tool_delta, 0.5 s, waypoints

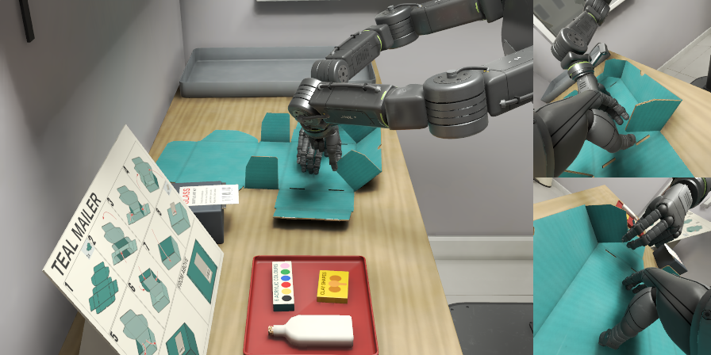R 103 706 1423, -2 100 -2, -37 -2 -93, 81, tips 13 -7 103, 18 89 104, 6 87 105, -10 90 103, -23 87 86. L 124 650 1308, 17 99 -2, -14 0 -99, 24, tips 13 -21 105, 20 -57 106, 5 -58 105, -8 -34 53, -19 -34 48. Camera 719, -1 46 89, 100 3 0

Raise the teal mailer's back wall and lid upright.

R501497508503501500498t499501500i500500500m499495502r500500500l500501499 L389504489501477492501t500500500i500500500m500500500r500500503l501500501
